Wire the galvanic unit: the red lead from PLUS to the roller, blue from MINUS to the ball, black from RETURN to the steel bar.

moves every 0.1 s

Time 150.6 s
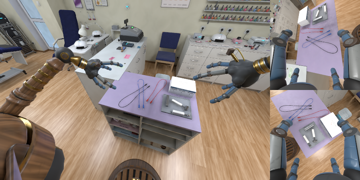C546 R608590355470585544594534499195t500390679i609500679m500609679r391500679e669585245 L456605387570568521530498405195t500610679i610500679m500390679r390500679e345602302

R500499499 L500499499
B500502495
B501508481
B503515463
R498499499 B504520450
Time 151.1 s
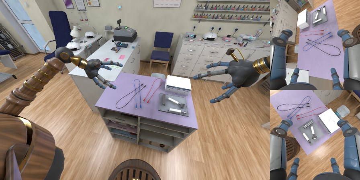C546 R608590356470585544594534499195t500390679i609500679m500609679r391500679e669585248 L456605388570568521530499405195t500610679i610500679m500390679r390500679e344602298

B504523442
L498500499 B504524439
B504523443
B504519453
B502512468
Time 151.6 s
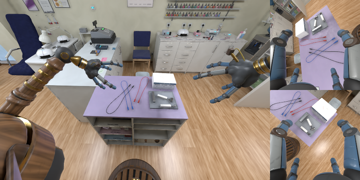C546 R608590355470585544594534499195t500390679i609500679m500609679r391500679e670585246 L457605387571568521529498404195t500610679i610500679m500390679r390500679e345602300

B501505485
hold
hold
hold
hold
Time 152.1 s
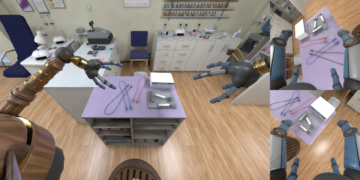C546 R608590355470585544594534499195t500390679i609500679m500609679r391500679e669585245 L456605387570568521530498404195t500610679i610500679m500390679r390500679e344602302

hold
hold
Li505500498r495500498
Li517500493r483500493
Li520500490r480500490
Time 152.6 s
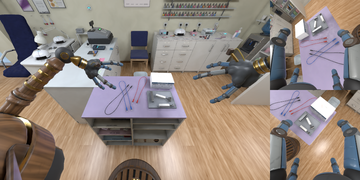C546 R608590355470585544594534499195t500390679i609500679m500609679r391500679e669585245 L456605387570568521530498404195t500610679i616500677m500390679r384500677e345602302

Li522500487r478500487
Li516500489r484500489
Li514500490r486500490
Li509500493r491500493
Li507500495r493500495
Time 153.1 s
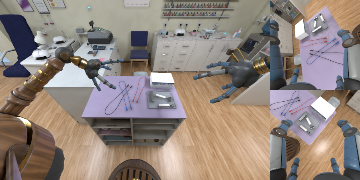C546 R608590355470585544594534499195t500390679i609500679m500609679r391500679e669585245 L456605387570568521530498404195t500610679i642500661m500390679r358500661e345602302

Rt500502500i498500500m500498500r502500500 Lt500498500m500502500
Rt500508500i493500500m500492500r508500500 Lt500492500m500508500
Rt500512500i488500500m500488500r512500500 L501500499t500488500m500512500
Rt500511500i489500500m500489500r511500500 L502501498t500489500m500511500
Rt500508500i489500500m500489500r511500500 L503502498t500492500m500511500
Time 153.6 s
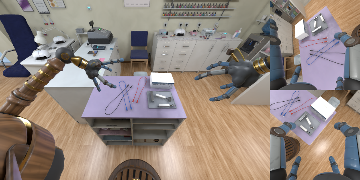C546 R608590355470585544594534499173t500404679i596500679m500596679r404500679e669585245 L457606387570568521530498404174t500596679i646500657m500403679r354500658e345602302

Rt500505500i489500500m500489500r511500500 L504504498t500495500m500511500
Rt500505500i489500500m500489500r511500500 L505505498499500500500t500495500m500511500
Rt500506500i489500500m500489500r511500500 L507506498498499501500t500494500m500511500
Rt500507500i489500500m500489500r511500500 L509508498497498501500t500493500m500511500
Rt500508500i489500500m500489500r511500500 L511510498496498502500t500492500m500512500
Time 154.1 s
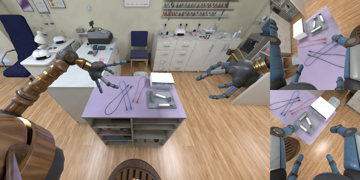C546 R608590355470585544594534499149t500412679i581500679m500581679r419500679e669585245 L461609387570569520531496405150t500588679i646500658m500419679r354500658e346603304

Rt500509500i489500500m500489500r511500500 L511511498495498503500t500492500m500512500
Rt500509500i489500500m500489500r511500500 L512511497494497503500t500492500m500512500
Rt500509500i488500500m500488500r512500500 L512511497493496503500t500492500m500512500
Rt500509500i488500500m500488500r512500500 L512510497494495503500t500492500m500512500
Rt500509500i488500500m500488500r512500500 L512510497495495504500t500492500m500512500
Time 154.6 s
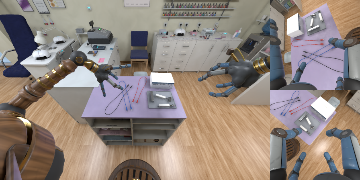C546 R608590355470585544594534499118t500426679i564500679m500564679r436500679e669585245 L467616386564575516538487408119t500575679i646500658m500437679r354500658e348599310

Rt500511500i487500500m500487500r513500500 L512510497495495505500t500491500m500512500
Rt500512500i487500500m500487500r513500500 L512510497496494504500t500489500m500512500
Rt500512500i487500500m500487500r513500500 L512511497497493504500t500488500m500513497
Rt500513500i487500500m500487500r513500500 L512511497497494505500t500488500m500513492
Rt500513499i487500499m500487499r513500499 L512510497497494505500t500487499m500511489
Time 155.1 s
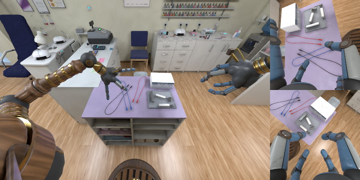C546 R608590355470585544594534499076t500447679i543500679m500543679r457500679e669585245 L475623385554582516551483415078t500556679i646500658m500458674r354500658e351594318

Rt500513499i487500499m500487499r513500499 L512510497497493505500t500487499m500511487
Rt500513500i487500500m500487500r513500500 L511509498497493505500t500487494m500511491
Rt500512500i490500500m500490500r510500500 L511509497497493505500t500488490m500511495
Rt500512500i495500500m500495500r505500500 L510509497497493505500t500490488m500510499
Rt500512500i497500500m500497500r503500500 L510509497496493505500t500489490m500506500
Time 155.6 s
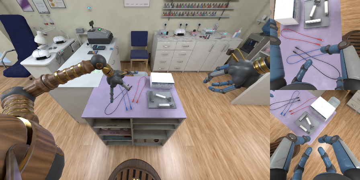C546 R608590355470585544594534499042t500467679i528500679m500528679r472500679e669585244 L480629384544588517563483425043t500536667i646500658m500474663r354500658e357589327

Rt500506497i489500495m500489495r511500495 L510509498495493506500t500490494m500505500
Rt500501500i499500500m500499500r501500500 L510508498495493506500t500492497m500505499
Rt500502500i497500499m500497499r503500499 L509508498495493506500t500495499m500504500
Rt500512496i488500494m500488494r512500494 L509508498495493506500t500496500
Rt500502500i503500501m500503501r497500501 L509508498495494506500t500496500m500501500
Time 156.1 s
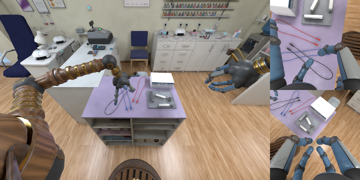C546 R608590355470585544594534499020t500478676i518500675m500518675r482500675e669585244 L486635383531594513575484436026t500525663i646500658m500480663r354500658e366583338

Rt500498502 L508508498495494507500t500494500
L508507498495493507500t500498499m500503498
Rt500498501 L509507498495493507500t500496497i497500503m500508495r503500503
L509508499495494507500t500498500i500500499m500499500r500500499
L508509498496494507500i500500499m500497502r500500499
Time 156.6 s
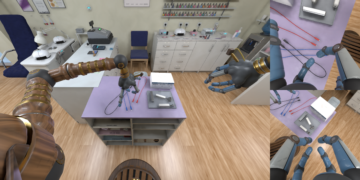C546 R608590355470585544594534499034t500473679i527500679m500527679r473500679e669585244 L490640382517598506584489447017t500520662i644500659m500483661r356500659e377578348

L508508498496493507500i502500498
L508508498496493507500
L508509498497494507500r499500500
L509509498498494507500r500500501
L509510498499493507500r500500501e527501513
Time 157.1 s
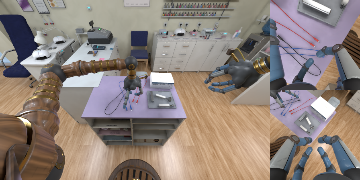C546 R608590355470585544594534499034t500473679i527500679m500527679r473500679e669585244 L495645382502600501591498460020t500520663i646500657m500480663r353500657e390576356

L510511498500493507500
L510513497501494506500
L510514497502495505500r499500499
L510516497501497504500
L509516498501498502500
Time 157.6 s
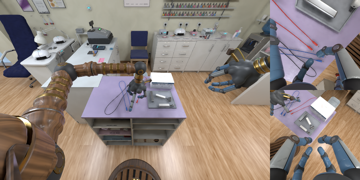C546 R608590355470585544594534499034t500473679i527500679m500527679r473500679e669585244 L501653381492600502595508469020t500520663i646500657m500480663r355500659e403577361

L507515498
L504513498
L501511499500500500500
L500509499
L499506499
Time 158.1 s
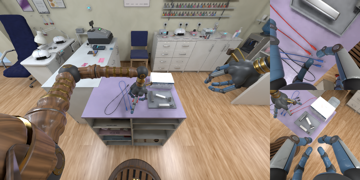C546 R608590355470585544594534499034t500473679i527500679m500527679r473500679e669585244 L503660380491600502595509469020t500520663i646500657m500480663r355500659e406580361

L499504499
L499503499
hold
L499500499
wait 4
R498498498 L498499498
hold
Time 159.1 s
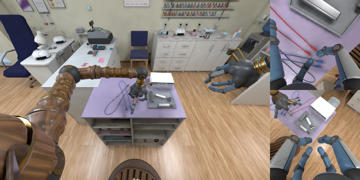C546 R607590355470585544594534499034t500473679i527500679m500527679r473500679e669584244 L503661380492600502595509469020t500520663i646500657m500480663r355500659e406581361

R498498498
L499499499
hold
L499500499
L498504499
L497510500
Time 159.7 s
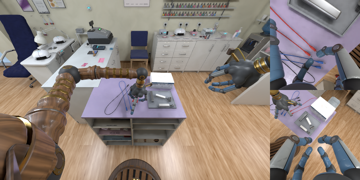C546 R607590355470585544594534499034t500473679i527500679m500527679r473500679e669584244 L503663380492600502595509469020t500520663i646500657m500480663r355500659e406581361

L497515500501499500500
L497518500
L498516499e501513498
L499512499
L499507499
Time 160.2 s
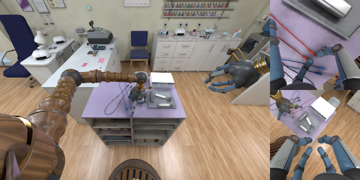C546 R607590355470585544594534499034t500473679i527500679m500527679r473500679e669584244 L502671380491600503595509470020t500520663i646500657m500480663r355500659e406587360

L499503499
hold
hold
hold
L499501500500499499500
L499502501
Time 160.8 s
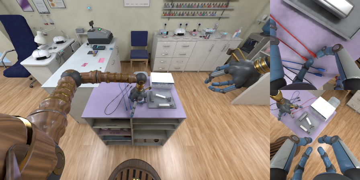C546 R607590355470585544594534499034t500473679i527500679m500527679r473500679e669584244 L502672380492600503595508471020t500520663i646500657m500480663r355500659e406587360

L499502500
L499502499
L499502499
L499502499
L499502499
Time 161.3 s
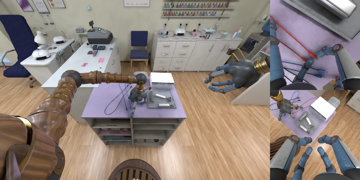C546 R607590355470585544594534499034t500473679i527500679m500527679r473500679e669584244 L502674381492600503595509471020t500520663i646500657m500480663r355500659e406588360

L499503499
hold
L499499499
Lt500501500
hold
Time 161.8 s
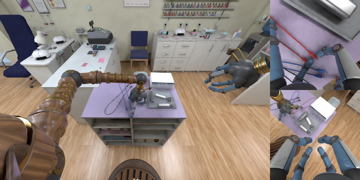C546 R607590355470585544594534499034t500473679i527500679m500527679r473500679e669584244 L502674381492600503595509471020t500520663i646500657m500480663r355500659e406588360

hold
hold
hold
Lt500495500m500505500
hold
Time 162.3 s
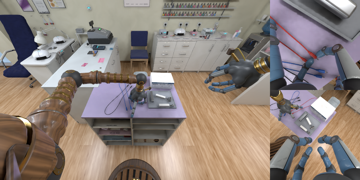C546 R607590355470585544594534499034t500473679i527500679m500527679r473500679e669584244 L502674381492600503595509471019t500519663i646500657m500481663r355500659e406588360

Lt500495500m500505500
Lt500495500m500505500
Lt500495500m500505500
Lt500495500m500505500
Lt500499499i499500501m500503498r499500499
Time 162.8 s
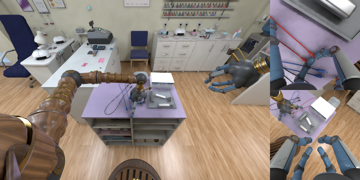C546 R607590355470585544594534499034t500473679i527500679m500527679r473500679e669584244 L502673381492600503595508471005t500512664i646500657m500487664r355500659e406588360

Lt500497496i494500505m500508493r502500501
Lt500496495i493500506m500509492r505500504
Lt500498497i492500506m500504496r505500504
Lt500498498i492500506
Lt500496498i492500506m500505496
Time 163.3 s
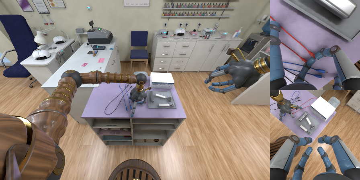C546 R607590355470585544594534499034t500473679i527500679m500527679r473500679e669584244 L502673381492600503595508471004t500512662i639500663m500489662r364500666e406588360

Lm500506496r500500499
Lt500495497i492500506m500507495r501500500
Lm500508494
Lt500495496i492500505m500509494r501500500
Lt500494496i492500505m500510493r501500500
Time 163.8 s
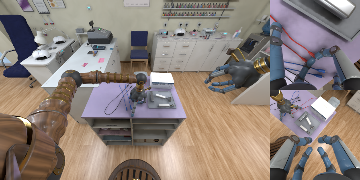C546 R607590355470585544594534499034t500473679i527500679m500527679r473500679e669584244 L502673381492600503595508471004t500512662i636500666m500488662r366500668e406588360

hold
Lt500493495i492500505m500511492r501500501
Lt500492494i492500505m500512491r502500501
hold
L499500499i492500505r504500503
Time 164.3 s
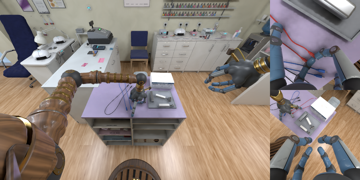C546 R607590355470585544594534499034t500473679i527500679m500527679r473500679e669584244 L502673381492600503595508471003t500511662i634500667m500488662r366500667e406588360

L499498499r508500505
L499496499
L498491499i492500505r504500502
L498485499i492500505
L499476499499498499500i491500505
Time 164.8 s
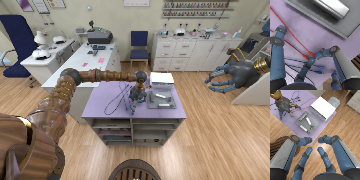C546 R607590355470585544594534499034t500473679i527500679m500527679r473500679e669584244 L502668380492600503595508471003t500511662i624500673m500488662r377500675e406586360

L500465500499495497500i491500504
L500462501497488492500
L499467501494480486500
L498474502492473483500e470520484
L497480502490470483500
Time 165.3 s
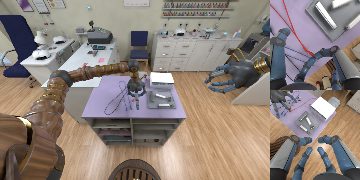C546 R607590355470584544594534499034t500473679i527500679m500527679r473500679e669584244 L503650381515599494599486507003t500511662i616500676m500488662r377500675e395585356

L498483502488470483500
L499484502487471484500
L500484502486471485500
L501485502484471485500
R497500500 L501486503483471485500
